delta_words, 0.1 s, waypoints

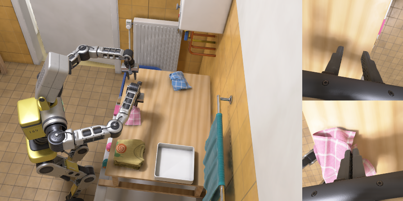R -38 1573 1224, 3 98 20, 99 0 -11, 3. L -70 1547 1433, 11 99 -1, -99 11 11, 36. Base. Camera 2484, 3 78 62, 100 -4 0

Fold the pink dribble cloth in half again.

R up 28 near 32 tipnear 1 close 1 L right 0 tipaway 0 B500500500
